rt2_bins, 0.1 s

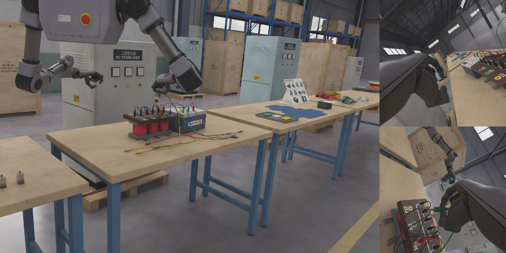R 405 -227 289, 44 34 -83, -5 93 35, 0, tips 13 35 108, 22 54 109, 5 45 62, -12 43 56, -28 41 51. L 512 171 285, 43 -43 -80, -61 51 -60, 10, tips 15 -29 108, 22 -64 109, 5 -44 75, -11 -40 66, -27 -37 59. Base. Camera -1229 -610 552, 96 12 -26, 14 -99 7

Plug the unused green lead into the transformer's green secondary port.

0 137 135 126 127 115 138 254 128 126 129 128 130 129 128 128 128 128 128 128 128 128 128 128 128 128 128 128 128 228 128 128 128 128 128 128 128 128 128 128 128 128 128 128 128 128 128 128
